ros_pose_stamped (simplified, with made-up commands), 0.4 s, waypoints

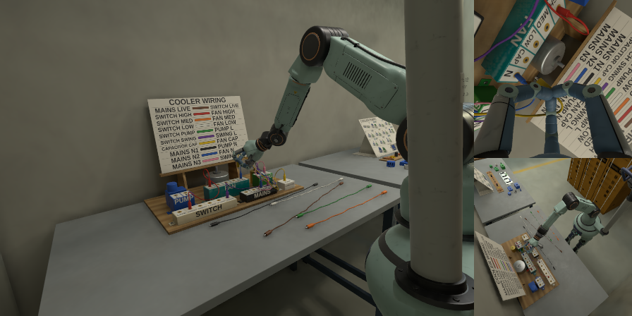R 716 -9 977, 82 25 -51, 50 11 86, 1, tips 0 -9 130, 7 1 134, -8 1 134. Base. Camera -175 567 1227, 82 -53 -22, -55 -83 -6
pose: {position: {x: 0.7160, y: -0.0094, z: 0.9770}, orientation: {x: 0.531, y: 0.689, z: 0.403, w: 0.284}}
gripper: {position: 0.0006}
thumb: {thumb_x: 0.0000, thumb_y: -0.0089, thumb_z: 0.1295}
index: {index_x: 0.0074, index_y: 0.0010, index_z: 0.1338}
middle: {middle_x: -0.0085, middle_y: 0.0010, middle_z: 0.1338}
base: {forward: 0.0000, left: 0.0000, turn_left: 0.000}

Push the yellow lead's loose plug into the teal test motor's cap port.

pose: {position: {x: 0.7461, y: -0.0002, z: 0.9317}, orientation: {x: 0.509, y: 0.698, z: 0.404, w: 0.301}}
gripper: {position: 0.0041}
thumb: {thumb_x: 0.0000, thumb_y: 0.0001, thumb_z: 0.1233}
index: {index_x: -0.0135, index_y: -0.0079, index_z: 0.1155}
middle: {middle_x: 0.0125, middle_y: -0.0069, middle_z: 0.1155}
base: {forward: 0.0000, left: -0.0001, turn_left: 0.000}
